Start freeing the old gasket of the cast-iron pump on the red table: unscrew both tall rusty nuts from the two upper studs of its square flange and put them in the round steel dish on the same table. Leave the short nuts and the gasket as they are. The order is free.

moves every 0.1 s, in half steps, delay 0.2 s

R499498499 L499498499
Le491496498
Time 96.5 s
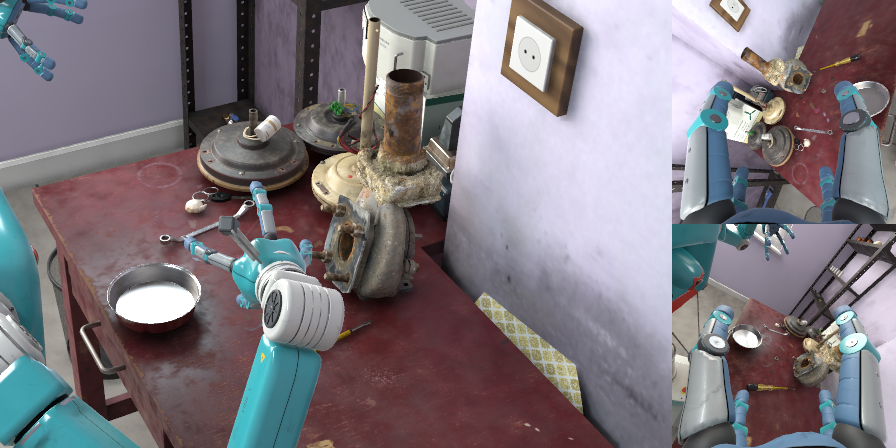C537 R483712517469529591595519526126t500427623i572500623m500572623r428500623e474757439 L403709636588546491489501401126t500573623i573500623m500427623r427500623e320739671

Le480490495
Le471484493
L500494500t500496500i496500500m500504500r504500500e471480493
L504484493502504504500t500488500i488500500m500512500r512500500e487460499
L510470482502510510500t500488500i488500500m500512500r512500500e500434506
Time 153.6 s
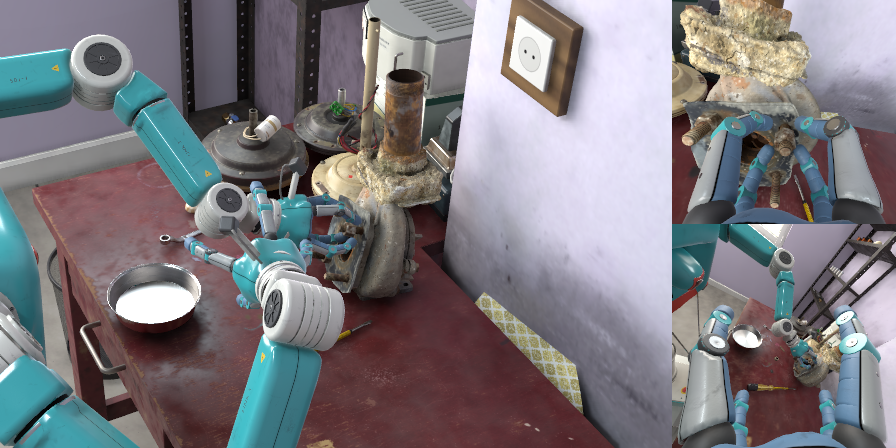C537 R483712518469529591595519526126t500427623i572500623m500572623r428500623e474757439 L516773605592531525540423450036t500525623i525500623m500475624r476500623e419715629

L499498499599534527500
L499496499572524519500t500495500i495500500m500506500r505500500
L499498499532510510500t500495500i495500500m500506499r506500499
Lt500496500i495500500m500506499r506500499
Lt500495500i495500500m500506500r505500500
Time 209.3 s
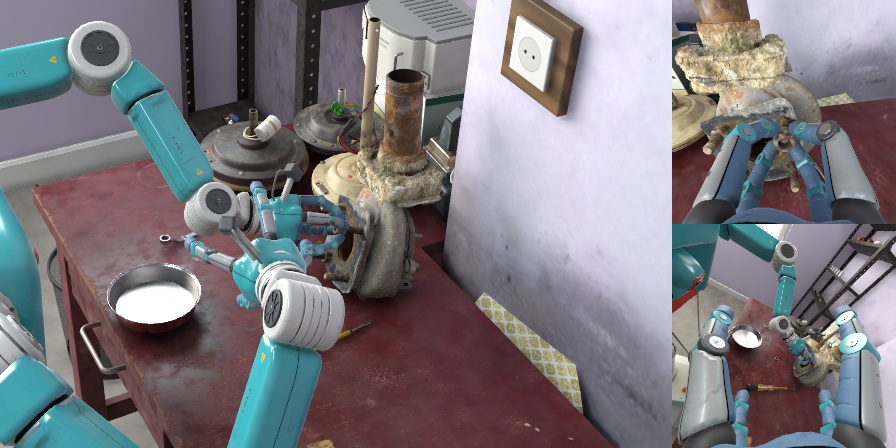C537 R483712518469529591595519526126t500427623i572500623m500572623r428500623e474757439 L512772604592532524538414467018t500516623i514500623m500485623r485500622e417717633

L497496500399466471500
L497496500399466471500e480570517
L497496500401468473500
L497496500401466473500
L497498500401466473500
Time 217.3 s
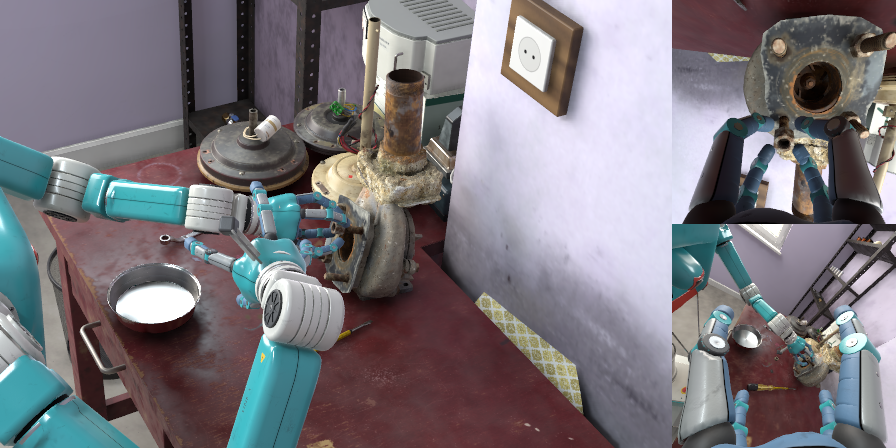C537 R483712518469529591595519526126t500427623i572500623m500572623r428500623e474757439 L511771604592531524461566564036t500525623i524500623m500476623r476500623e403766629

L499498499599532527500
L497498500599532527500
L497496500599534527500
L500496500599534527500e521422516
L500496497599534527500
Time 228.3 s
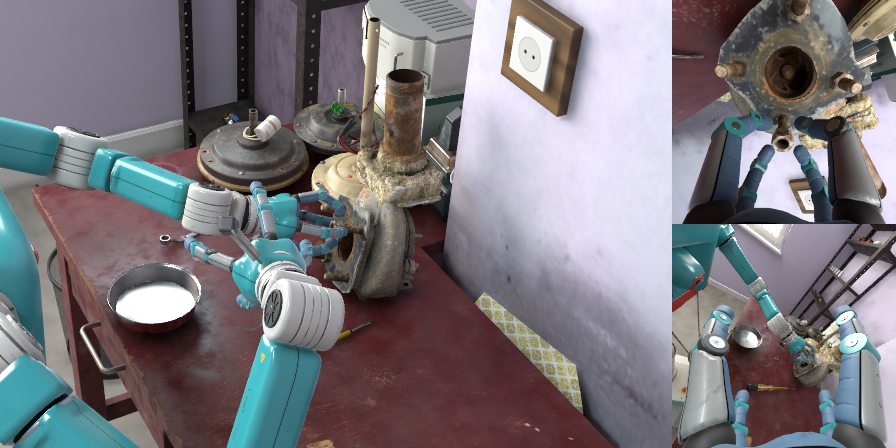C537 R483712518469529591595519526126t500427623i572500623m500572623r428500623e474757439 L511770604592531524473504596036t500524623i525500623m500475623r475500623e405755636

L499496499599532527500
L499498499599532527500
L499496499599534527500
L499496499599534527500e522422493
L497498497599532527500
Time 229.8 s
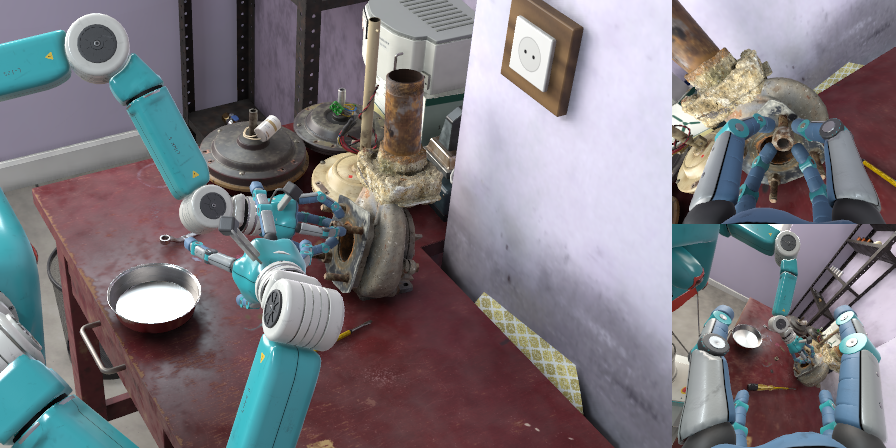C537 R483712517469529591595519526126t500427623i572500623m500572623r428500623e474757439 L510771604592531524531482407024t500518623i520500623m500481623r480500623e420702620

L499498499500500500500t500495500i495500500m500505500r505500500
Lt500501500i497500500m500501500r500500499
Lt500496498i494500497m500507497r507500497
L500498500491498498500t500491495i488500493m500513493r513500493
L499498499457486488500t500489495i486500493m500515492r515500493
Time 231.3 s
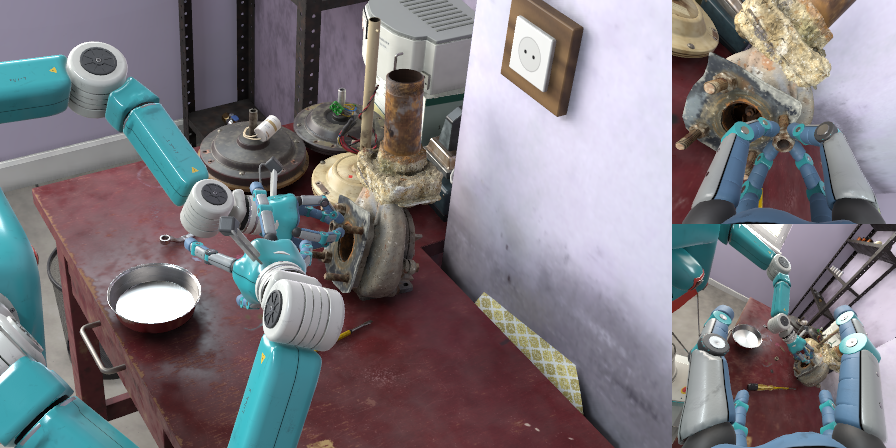C537 R483712518469529591595519526126t500427623i572500623m500572623r428500623e474757439 L511771603592532524521410538016t500514622i516500622m500485623r485500622e412732639

L497496500399466471500e480572495
L497498500401466473500
L497496500401466473500
L497496500399466471500
L497496500399466471500
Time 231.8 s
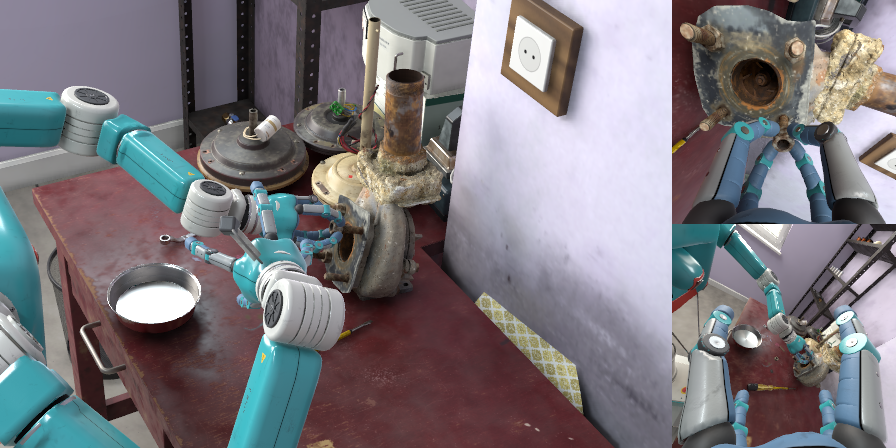C537 R483712517469529591595519526126t500427623i572500623m500572623r428500623e474757439 L510771603592532524478490597016t500514622i516500622m500485623r485500622e406752638

L497496500401466473500e481564461
L496496499401466473500
L496496499399466471500
L496494499399466471500
L494494497401466473500
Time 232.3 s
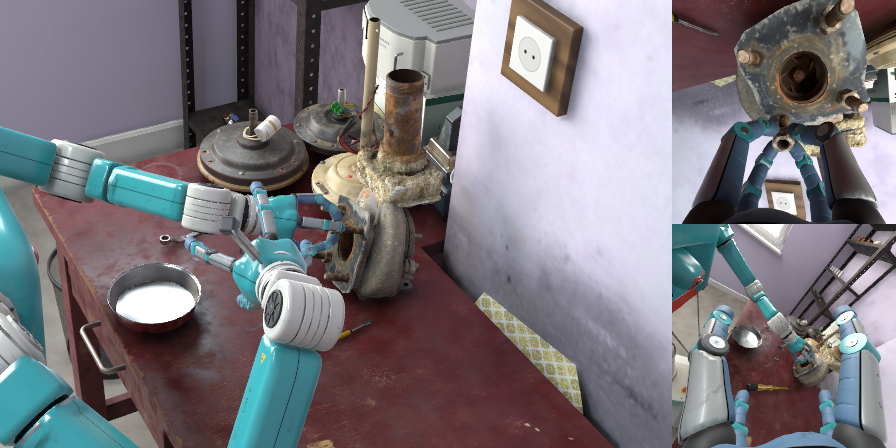C537 R483712517469529591595519526126t500427623i572500623m500572623r428500623e474757439 L510770603592532524460577551016t500514622i516500622m500485623r485500622e401771626

L494494497399466471500e485542430
L493494496399466471500
L493494496405468474500
L493494496444480485500
L493494496481494494500
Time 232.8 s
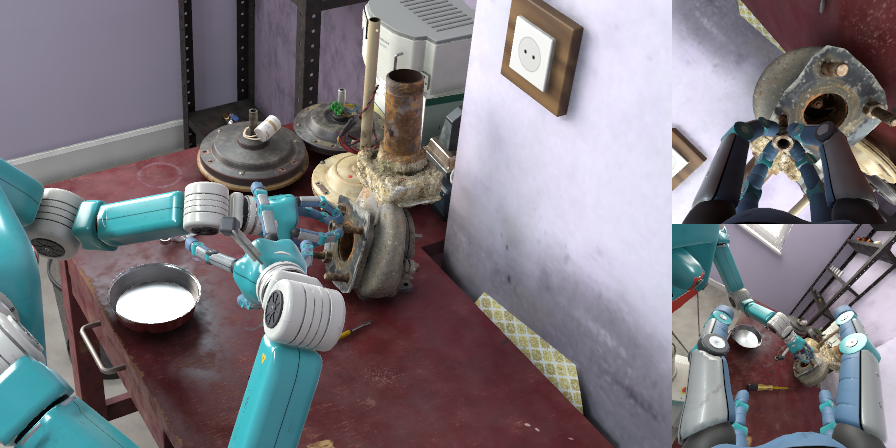C537 R484712517469529591595519526126t500427623i572500623m500572623r428500623e474757439 L510770603592531524479591463016t500514622i516500622m500485623r485500622e397781606

hold
hold
L497494497504502501500t500493497i488500494m500513493r510500495
L500496500513504504500t500498499i496500498m500505498r504500498
L500496500546516512500t500501500i501500500m500499500r499500500
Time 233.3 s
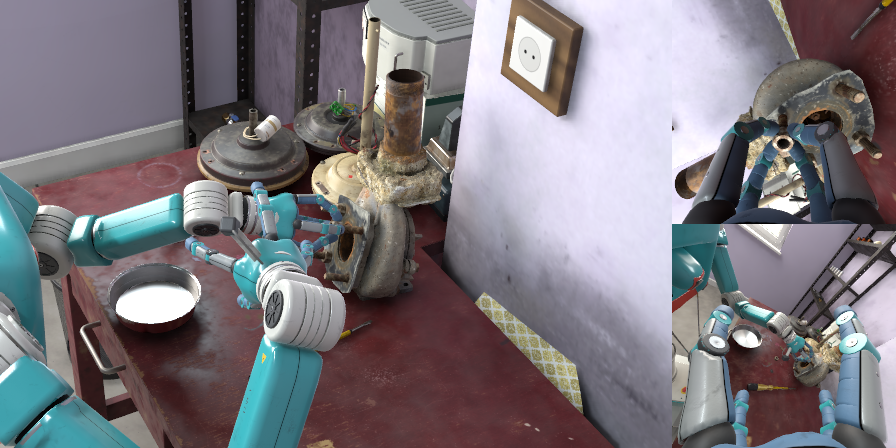C537 R483712517469529591595519526126t500427623i572500623m500572623r428500623e474757439 L510770603592531524485584448016t500514622i516500623m500485623r485500622e397782604

L500496500580528521500t500502500i502500500m500498500r498500500e511476569
L500494500598534526500t500503500i503500500m500497500r497500500
L500494497602534527500t500504500i503500500m500496500r496500500
L500494494603536529500t500507500i506500499m500493500r493500500
L498496496602536527500i504500500e519444568
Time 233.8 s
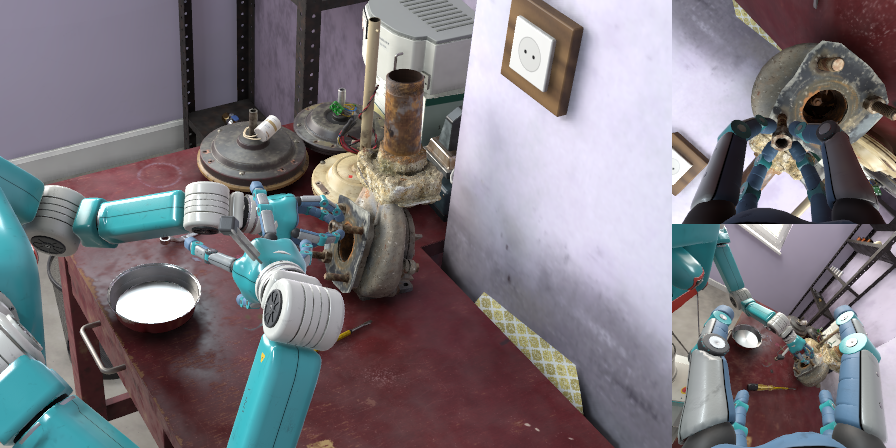C537 R483712518469529591595519526126t500427623i572500623m500572623r428500623e474757439 L510770604592531525466594508022t500517623i520500623m500482623r483500622e399775619

L499496499602536527500t500504500
L499496499599534527500
L500496497599532527500
L499496499601534529500r499500500
L500496500599534527500t500501500e523424531
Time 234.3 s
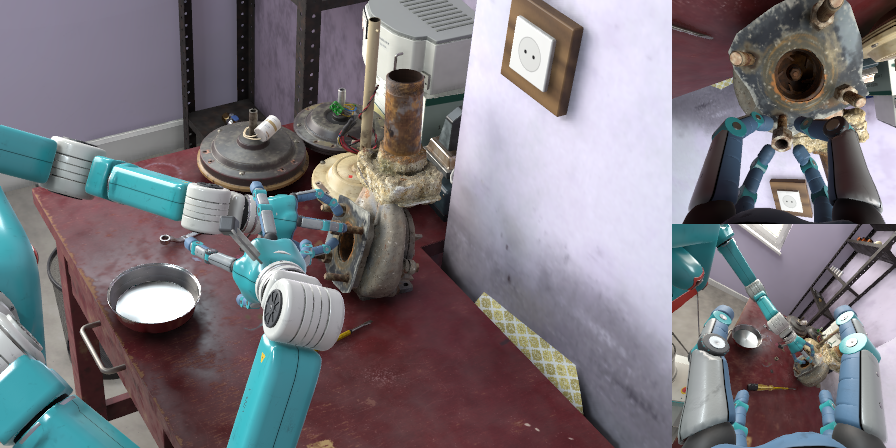C537 R483712518469529591595519526126t500427623i572500623m500572623r428500623e474757439 L510770603592531524466533588035t500524623i525500623m500476623r476500622e404759635

L499496499599534527500
L499496499599532527500
L499496499599534527500
L499498499602534527500
L499498499599532527500e522424490
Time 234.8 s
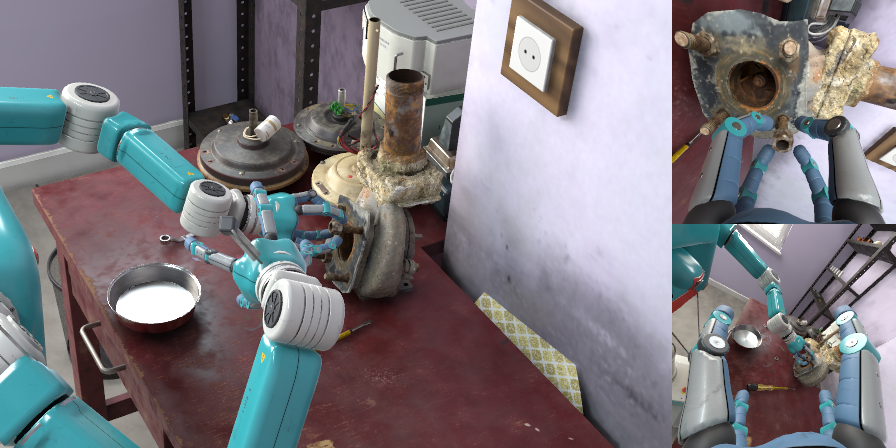C537 R483712518469529591595519526126t500427623i572500623m500572623r428500623e474757439 L510771603592531524500439579036t500525623i525500623m500476623r476500622e410739640

L499496499599532527500
L499496499599534527500
L497498497601534529500
L498498496601534529500t500497500i496500500m500504500r503500500
L498496496600534526500t500496500i495500500
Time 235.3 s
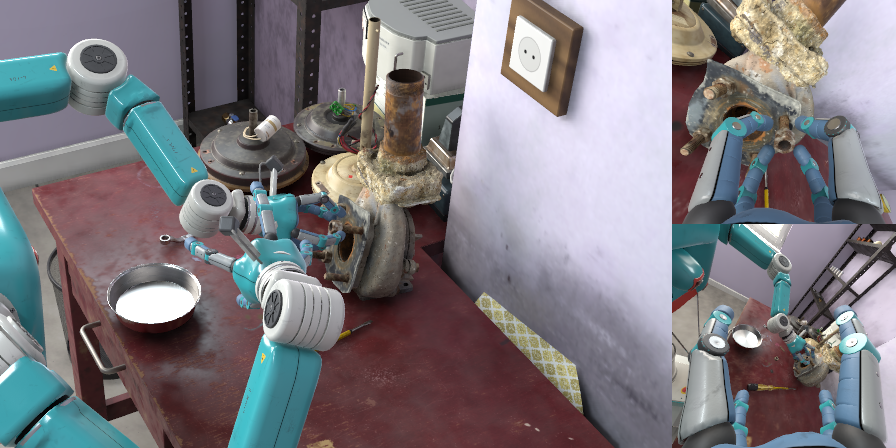C537 R483712518469529591595519526126t500427623i572500623m500572623r428500623e474757439 L510771604592531524536409481036t500525623i525500623m500476623r476500622e415719635

L499496499600532526500i495500500m500505500r503500500e516438450
L499498499599532527500t500496500i495500500m500505500r503500500
L500496497593530525500t500496500i495500500m500505500r503500500
L499498499556518515500t500496501i495500500m500505500r503500501
L499496499519506506500t500496501i495500500m500501500r504500501
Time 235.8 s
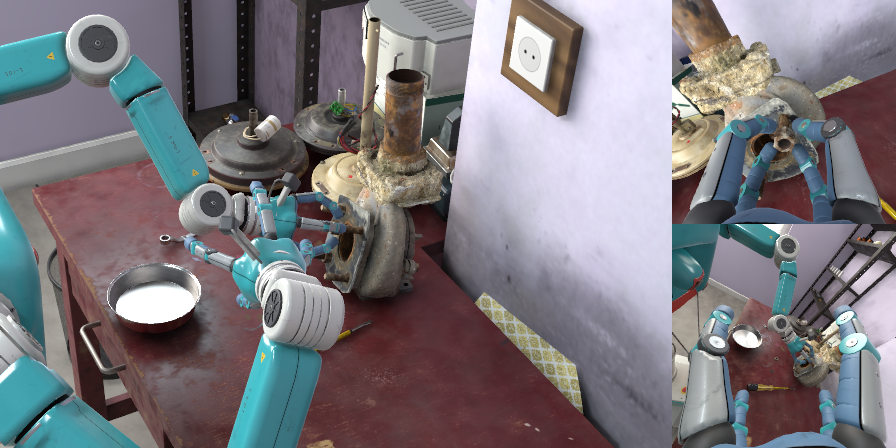C537 R483712517469529591595519526126t500427623i572500623m500572623r428500623e474757439 L510771604592531524533474409024t500519623i518500623m500482623r480500623e419703622

L499496499t500495500i495500500r504500500
L499498499500500500500t500500499i500500499r505500500
L499498499493498499500t500501499i501500499m500500499r506500500
L497498500457486488500t500495498i494500498m500505498r503500498
L499496501420474479500t500491497i487500495m500511495r509500495
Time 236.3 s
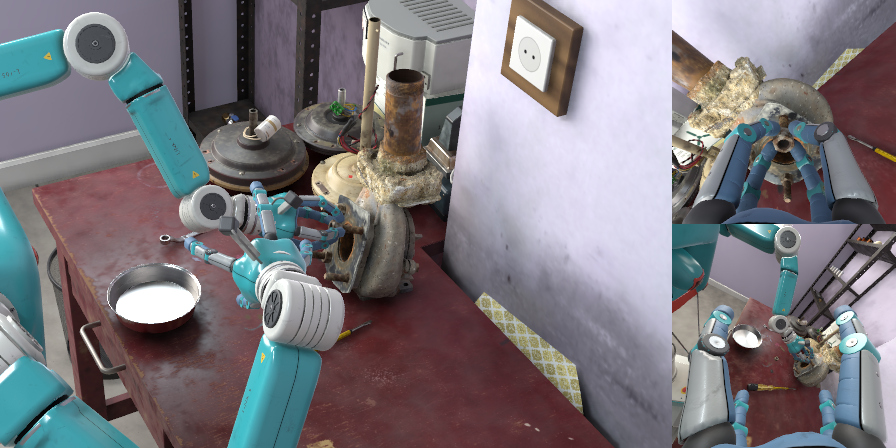C537 R483712517469529591595519526126t500427623i572500623m500572623r428500623e474757439 L510771604592531524531483406022t500517624i516500624m500481624r484500624e420702621

L499496501402468474500t500491497
L497498503401466473500t500492496i487500494m500511495r511500494e488560546
L497498503399466471500t500491496i486500493m500513494r513500493
L497498503401466473500t500490495i484500492m500514493r514500492
L497498503400466474500t500489495i483500491m500516493r516500492
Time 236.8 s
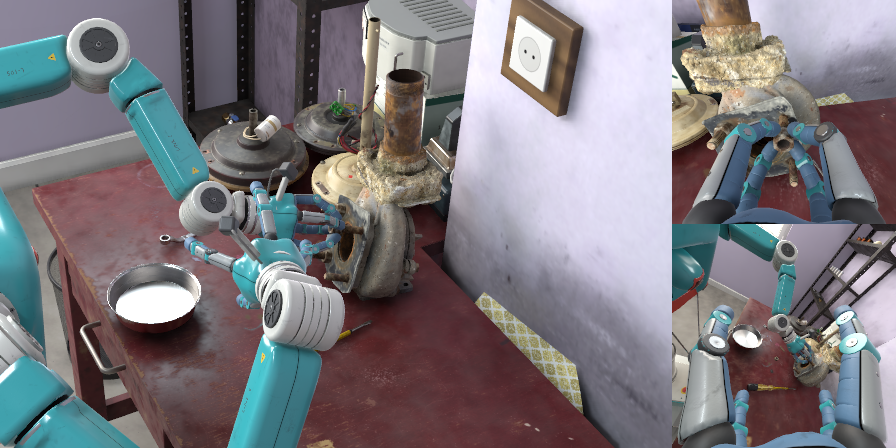C537 R483712517469529591595519526126t500427623i572500623m500572623r428500623e474757439 L510771604592531524538413468018t500514623i514500623m500483623r484500623e416716634

L497500503401466473500t500488494i482500490m500516492r516500491
L497500503401468473500
L497500503399468471500m499516492e479574511
L499500501399466471500m499516492r516500492
L497500500401466473500
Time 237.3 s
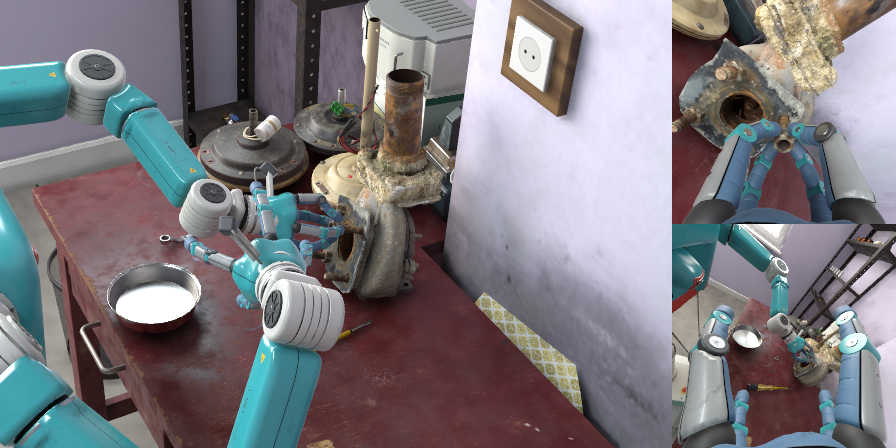C537 R483712517469529591595519526126t500427623i572500623m500572623r428500623e474757439 L510771604592531524510423563017t500514623i514500623m500484623r484500623e411736640

L497500500400466474500
L497500500398466473500m499516492
L499500499401466473500m499516492e480570474
L499500499399466471500m498517491r515500492
L499498499399466471500m498516492r516500492
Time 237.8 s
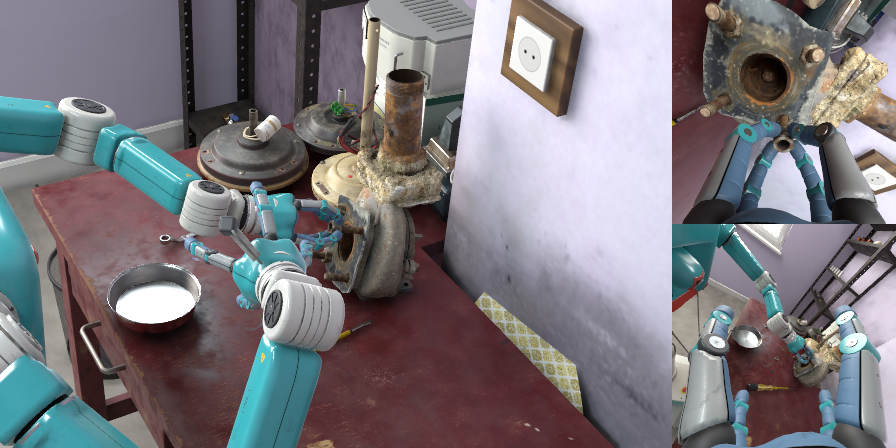C537 R483712517469529591595519526126t500427623i572500623m500572623r428500623e474757439 L510771603592532524475500597017t500514623i514500623m500484623r484500623e405756636

L499498499401466473500m498516491
L497498497401466473500m498517492
L497496497401466473500i482499490m498516492r515499492e483552444
L497496497401466473500i482499490m498516492r516499492
L496496496401466473500i482499490m498517491r516499492
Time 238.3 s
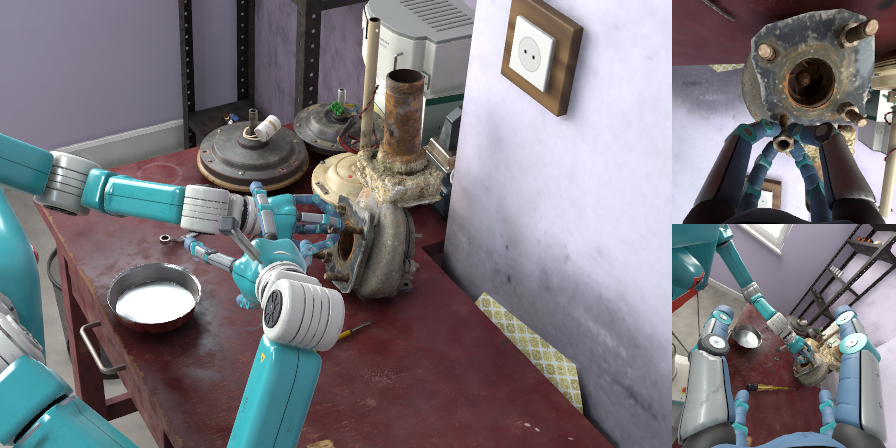C537 R483712517469529591595519526126t500427623i572500623m500572623r428500623e474757439 L510770603592531524461582542017t500514623i514500623m500484623r485500623e400773622

L496494496399466471500i482499490m498517491r515499492
L494494497405468474500i481499489m497517491r515499492
L494494497444482485500i481499489m497517491r515499492
L494496497481494494500i481499489m497517491r515499492
Li481499489m497517491r515499492
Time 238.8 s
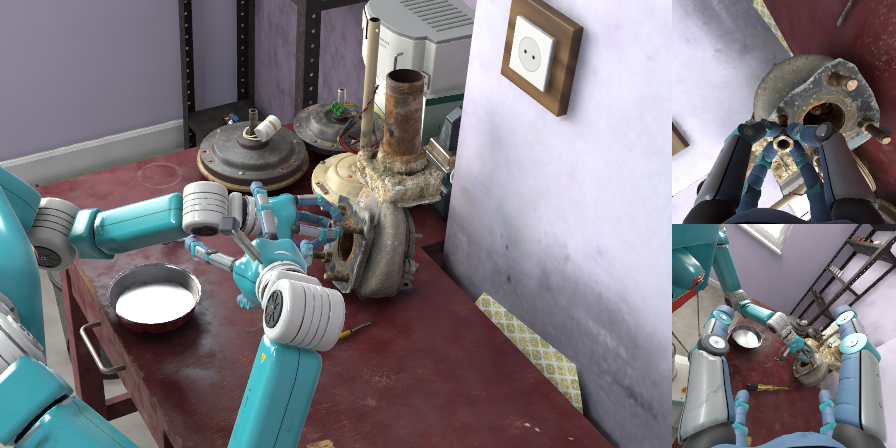C537 R483712517469529591595519526126t500427623i572500623m500572623r428500623e474757439 L510770603592532524484585451017t500514623i514500623m500484623r485500623e397782604

Li481499489m497517491r515499492
Lt500491496i485499493m498513494r511499495
L497496500504502501500t500497499i495500498m499505499r504500499
L499496501514504505500t500501500i501500500m500499500r499500500
L500496500546516512500t500502500i502500500m500498500r498500500
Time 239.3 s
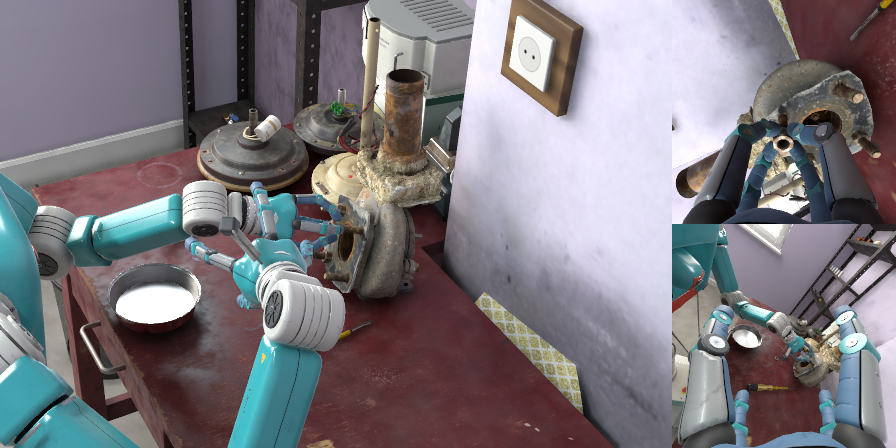C537 R483712517469529591595519526126t500427623i572500623m500572623r428500623e474757439 L510770603592531524485584448018t500514623i515500624m500483623r484500623e396782604

L500496500579528520500t500503499i502500499m500497499r497500499e509476570
L500494500596534525500t500504499i503500499m500496499r495500500
L499494499602534527500t500508500i509500499m500492500r493500500
L500496497602534527500i509500499m500495500
L500496497599534527500i506500499r496500500
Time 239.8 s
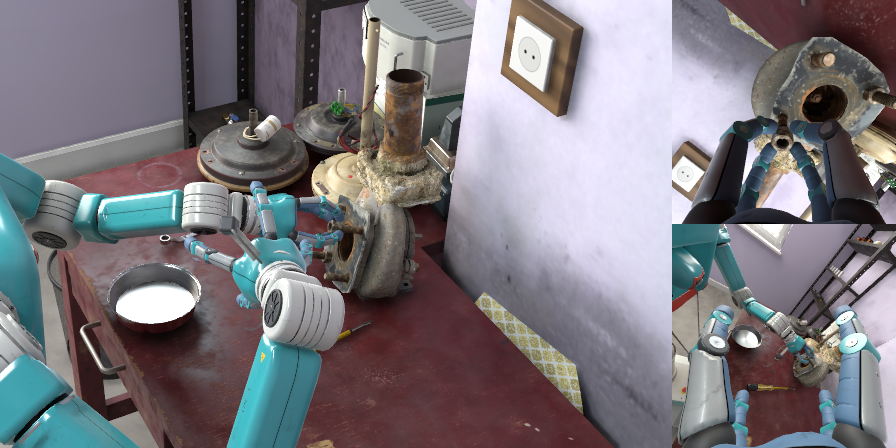C537 R483712517469529591595519526126t500427623i572500623m500572623r428500623e474757439 L510770603592531525462588529032t500522623i522500623m500476623r478500623e399775620

L499496499599534527500i502500500e520438561
L499496499601534529500i499500500
L499496501601534529500
L499496499599534527500
L499496499599534527500
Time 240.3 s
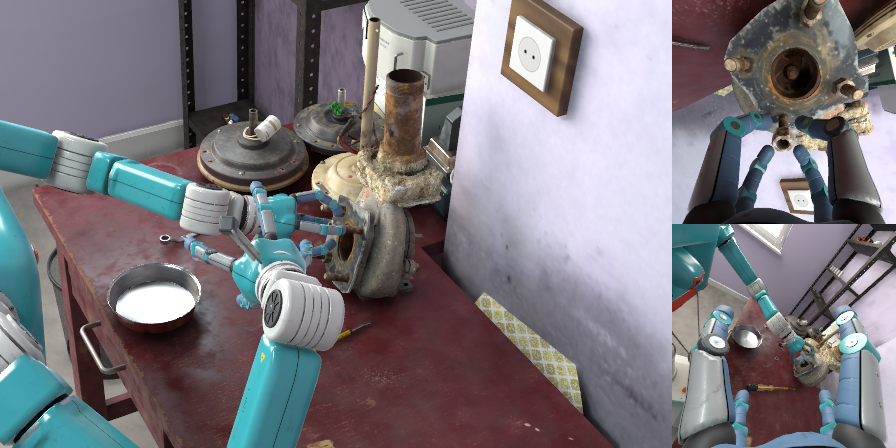C537 R483712518469529591595519526126t500427623i572500623m500572623r428500623e474757439 L510770603592531525468522592036t500525623i525500623m500475623r476500623e404759635

L499496499599534527500e522424523
L499496499600534526500
L499496499599534527500
L499496499599532527500
L500496497602534527500
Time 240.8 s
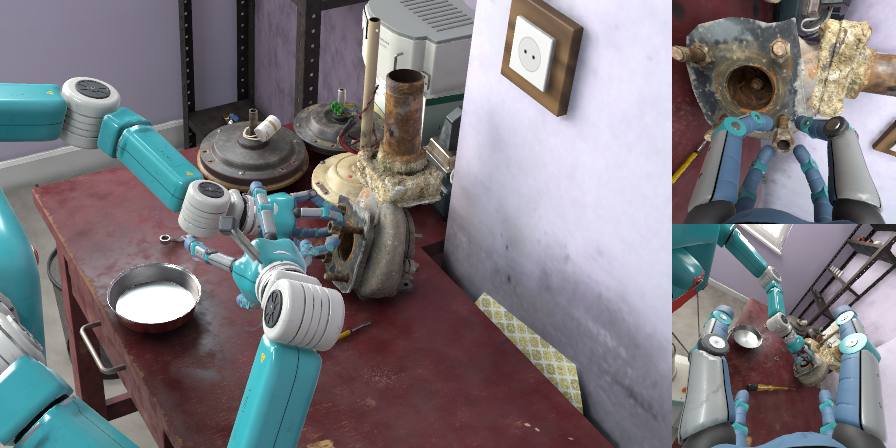C537 R483712518469529591595519526126t500427623i572500623m500572623r428500623e474757439 L510770604592531524508425566036t500525623i525500623m500475623r476500623e410739640

L500498497599534527500e520422483
L499498499599532527500
L497496497599532527500
L497498497601534529500t500495499i497500500m500503500r504500500
L500498497602534527500t500494499i496500500m500504500
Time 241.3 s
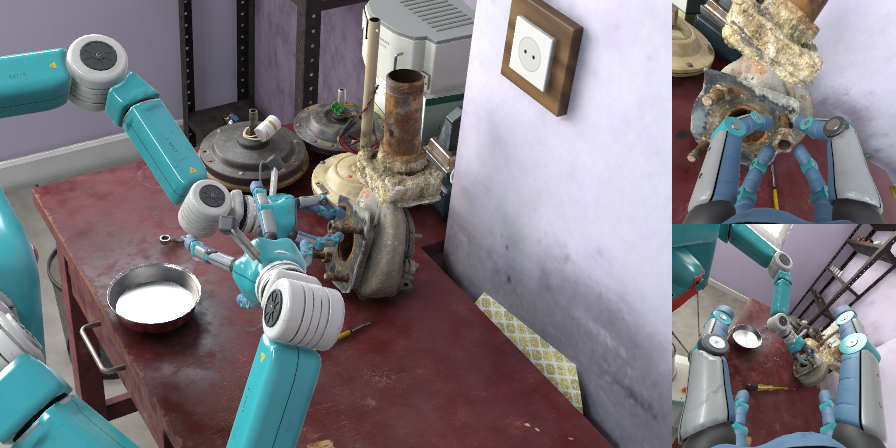C537 R483712518469529591595519526126t500427623i572500623m500572623r428500623e474757439 L510771603592531524538412472036t500525623i525500623m500475623r476500623e415719635

L500498497602534527500t500495500m500504500r505500500
L497498497599532527500t500496500i496500500m500504500r505500500
L499496499592530524500t500496500i496500500m500504500r505500500e511448443
L499496499556518515500t500496500i496500500m500504500r505500500
L499496499519506506500t500496500i496500500m500504500r505500500
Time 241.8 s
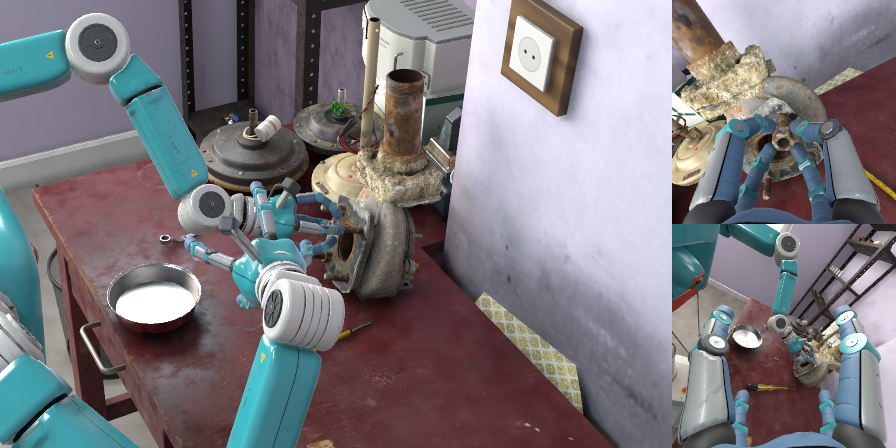C537 R483712518469529591595519526126t500427623i572500623m500572623r428500623e474757439 L510771604592531524531480407023t500517623i519500623m500481623r482500623e419703622

Lt500496500i496500500m500504500r503500500
L497498500500500500500t500499500i501500500m500505500r500500499
L499498499494496497500t500497498i496500498m500504498r506500497
L500496500457484488500t500493496i489500495m500510495r513500494
L500496500418474477500t500489494i483500491m500515491r518500491
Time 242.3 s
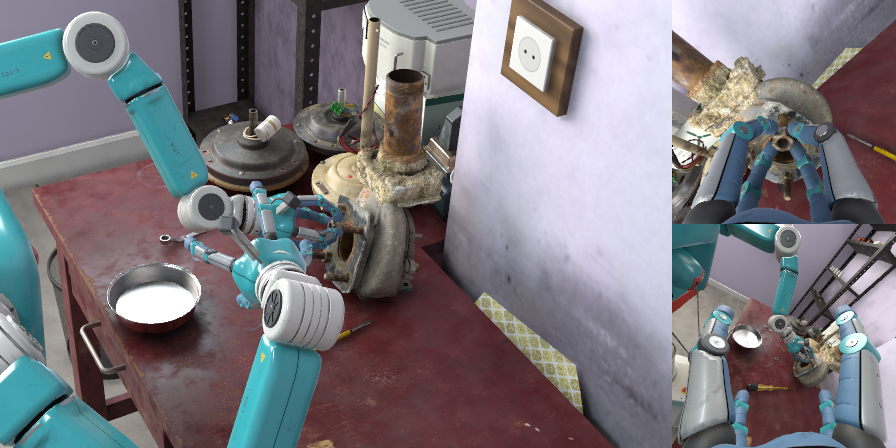C537 R483712517469529591595519526126t500427623i572500623m500572623r428500623e474757439 L510771604592531525531482407018t500515623i518500623m500484624r483500623e420701620

L499496501402468474500t500493496i488500494m500511494r513500494
L497496503398466473500t500493496i487500494m500513493r514500493
L497496503401466473500t500492496i486500494m500514493r515500493
L497496503399466471500t500490495i484500492m500516491r517500491
L497496503399466471500
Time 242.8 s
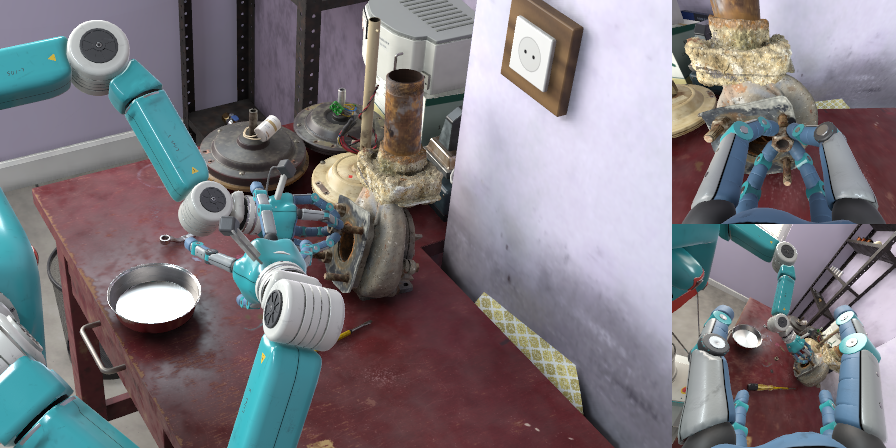C537 R483712517469529591595519526126t500427623i572500623m500572623r428500623e474757439 L510771603592532525537410478016t500513622i516500623m500484623r485500623e416716634

L497496503401466473500i485500492e481566524
L497498503401466473500
L497498503399466471500
L496498502399466471500
L496498502399466471500
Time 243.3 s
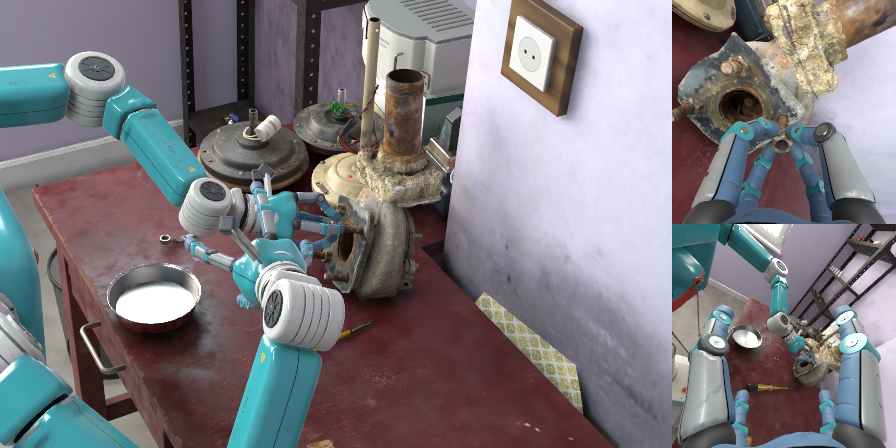C537 R483712517469529591595519526126t500427623i572500623m500572623r428500623e474757439 L510770604592532525506429570016t500512622i516500622m500483623r485500623e411735640

L497498500399466471500e478574491
L497498500399466471500t500493496r516499492
L499498499399466471500
L499498499401466473500t500496498i490499495m500513494r511499495
L497498497401468473500i490499495r511499495
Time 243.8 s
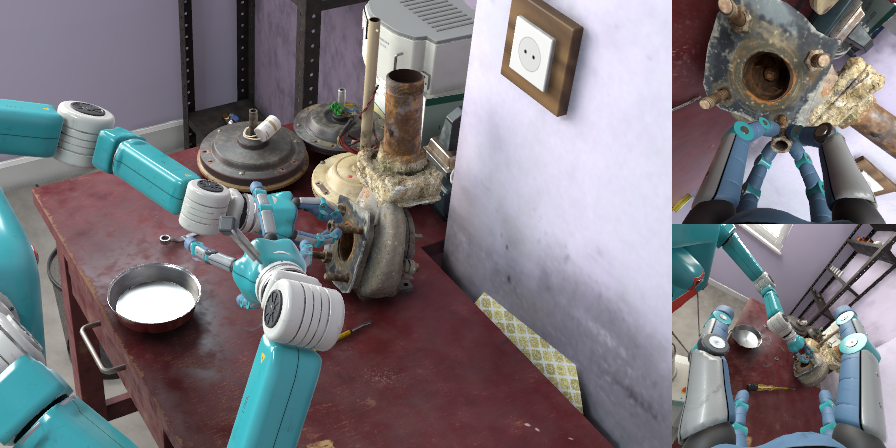C537 R483712518469529591595519526126t500427623i572500623m500572623r428500623e474757439 L510770604592532525468519593016t500512622i516500622m500483623r486500623e405756636

L497496497399466471500i490499495m500514493r511499495e481562456
L497496497401466473500i490499495r511499495
L497496497402466471500i489498495r511498495
L496494496401466470500i489498495r511498495
L496494496399466471500i489498495r511498495
